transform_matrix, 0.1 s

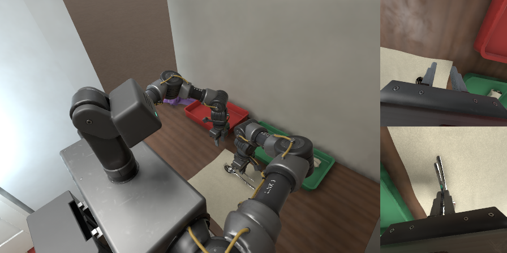R 529 -11 893, 3 0 -100, -100 -1 -3, 5. L 587 187 909, 3 0 -100, 100 1 3, 34. Base. Camera 10 -310 1755, 44 58 -68, 73 -67 -9
right matrix: 0.013 -0.999 0.033 0.529 -1.000 -0.013 0.001 -0.011 -0.001 -0.033 -0.999 0.893; gripper: 0.005
left matrix: -0.008 1.000 0.030 0.587 1.000 0.008 -0.001 0.187 -0.002 0.030 -1.000 0.909; gripper: 0.034
base: 0.000 0.000 0.000

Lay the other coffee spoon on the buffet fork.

right matrix: 0.014 -0.999 0.035 0.526 -1.000 -0.013 0.003 0.001 -0.003 -0.035 -0.999 0.881
left matrix: -0.008 1.000 0.030 0.587 1.000 0.008 -0.001 0.187 -0.001 0.030 -1.000 0.909
